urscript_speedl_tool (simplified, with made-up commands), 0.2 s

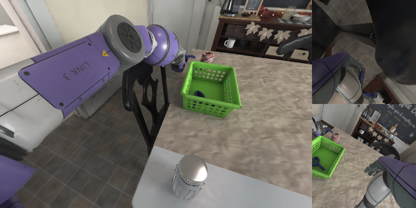R 277 101 146, 0 100 0, 52 0 85, 96, tips 15 -12 123, 21 106 124, 4 106 125, -13 107 122. L 140 320 681, 50 6 86, 14 -99 -2, 67, tips 15 -7 124, 24 -94 125, 6 -84 125, -10 -40 66. Camera 312, 0 70 72, 100 0 0

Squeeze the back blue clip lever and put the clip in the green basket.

right: speedl(in_tool([0.000, 0.000, 0.000, 0.00, 0.00, 0.00]), a=5)
right: rq_move(0)
right: set_thumb([0.000, 0.000, 0.000])
right: set_index([0.000, 0.000, 0.000])
right: set_middle([0.000, 0.000, 0.000])
right: set_ring([0.000, 0.000, 0.000])
left: speedl(in_tool([0.000, 0.000, 0.000, 0.00, 0.00, 0.00]), a=5)
left: rq_move(131)
left: set_thumb([0.004, -0.097, -0.011])
left: set_index([-0.005, 0.052, 0.005])
left: set_middle([0.000, 0.025, -0.004])
left: set_ring([0.000, 0.000, -0.010])
